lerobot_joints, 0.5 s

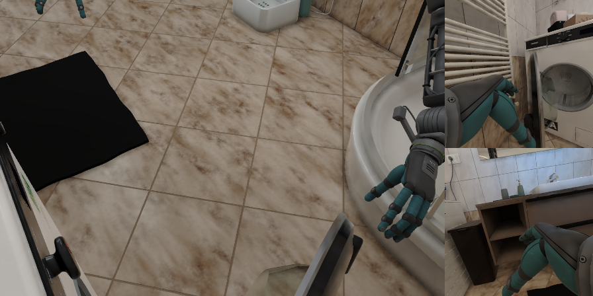R joints -54 97 -49 133 112 95 18, 184 -403 647, 71 26 -65, 53 -81 25, 96, tips 15 -12 123, 21 106 124, 4 106 125, -13 107 122. L joints -27 62 -3 76 10 27 81, 456 558 577, 52 -44 -74, -85 -28 -44, 96, tips 15 12 123, 21 -106 124, 4 -106 125, -13 -107 122. Torso joints 156. Camera 960 466 1207, -62 -29 -73, -41 91 -1
{"right_j1.pos": -53.6, "right_j2.pos": 96.5, "right_j3.pos": -49.1, "right_j4.pos": 133.5, "right_j5.pos": 111.8, "right_j6.pos": 95.0, "right_j7.pos": 18.2, "right_grip.pos": 100, "right_thumb_x.pos": 14.9, "right_thumb_y.pos": -12.0, "right_thumb_z.pos": 123.1, "right_index_x.pos": 21.1, "right_index_y.pos": 105.6, "right_index_z.pos": 124.2, "right_middle_x.pos": 3.9, "right_middle_y.pos": 106.3, "right_middle_z.pos": 125.3, "right_ring_x.pos": -12.6, "right_ring_y.pos": 106.7, "right_ring_z.pos": 121.6, "left_j1.pos": -26.7, "left_j2.pos": 62.1, "left_j3.pos": -3.0, "left_j4.pos": 76.3, "left_j5.pos": 10.1, "left_j6.pos": 26.8, "left_j7.pos": 81.0, "left_grip.pos": 100, "left_thumb_x.pos": 15.0, "left_thumb_y.pos": 12.0, "left_thumb_z.pos": 123.1, "left_index_x.pos": 21.1, "left_index_y.pos": -105.7, "left_index_z.pos": 124.2, "left_middle_x.pos": 4.0, "left_middle_y.pos": -106.2, "left_middle_z.pos": 125.3, "left_ring_x.pos": -12.6, "left_ring_y.pos": -106.9, "left_ring_z.pos": 121.5, "t1.pos": 155.9}

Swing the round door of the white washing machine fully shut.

{"right_j1.pos": -53.6, "right_j2.pos": 96.3, "right_j3.pos": -49.1, "right_j4.pos": 133.3, "right_j5.pos": 111.7, "right_j6.pos": 95.0, "right_j7.pos": 18.1, "right_grip.pos": 100, "right_thumb_x.pos": 14.9, "right_thumb_y.pos": -12.0, "right_thumb_z.pos": 123.1, "right_index_x.pos": 21.1, "right_index_y.pos": 105.6, "right_index_z.pos": 124.3, "right_middle_x.pos": 3.9, "right_middle_y.pos": 106.3, "right_middle_z.pos": 125.3, "right_ring_x.pos": -12.6, "right_ring_y.pos": 106.7, "right_ring_z.pos": 121.6, "left_j1.pos": -6.9, "left_j2.pos": 56.9, "left_j3.pos": -16.7, "left_j4.pos": 62.8, "left_j5.pos": 3.5, "left_j6.pos": 29.1, "left_j7.pos": 82.7, "left_grip.pos": 100, "left_thumb_x.pos": 15.0, "left_thumb_y.pos": 12.0, "left_thumb_z.pos": 123.1, "left_index_x.pos": 21.1, "left_index_y.pos": -105.6, "left_index_z.pos": 124.3, "left_middle_x.pos": 4.0, "left_middle_y.pos": -106.2, "left_middle_z.pos": 125.3, "left_ring_x.pos": -12.6, "left_ring_y.pos": -106.9, "left_ring_z.pos": 121.5, "t1.pos": 156.2}
